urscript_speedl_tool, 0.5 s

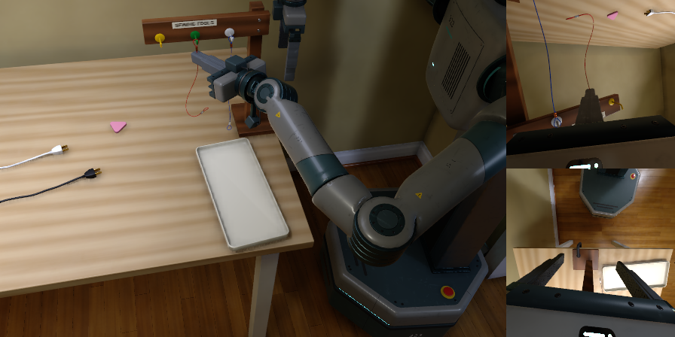R 122 760 1055, 0 100 0, 7 0 -100, 128. L -95 693 954, -67 17 72, -74 0 -68, 0. Camera 987, 4 75 66, 100 -5 0

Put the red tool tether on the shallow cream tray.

speedl(in_tool([0.000, 0.000, 0.000, 0.00, 0.00, 0.00]), a=5) # right
rq_move(0) # right
speedl(in_tool([-0.005, 0.013, -0.024, 0.00, 0.00, 0.00]), a=5) # left
rq_move(255) # left
